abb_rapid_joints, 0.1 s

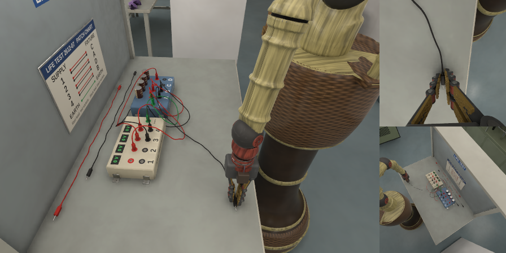R joints -43 23 79 64 16 12 -57, 358 326 21, 0 8 -100, -99 11 1, 11. Torso joints 416. Base. Camera 550 733 730, -7 -73 -68, -100 9 0
MoveAbsJ [-42.7,22.9,78.5,63.6,16.2,12.2,-56.6], vmax, fine, tool0;
g_MoveTo 11.1;
Set_torso [415.7];
Set_base [0.0,0.0,0.0];

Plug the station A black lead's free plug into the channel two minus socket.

MoveAbsJ [-42.7,23.1,78.9,63.3,16.4,11.3,-56.9], vmax, fine, tool0;
g_MoveTo 0.0;
Set_base [0.1,0.0,0.0];
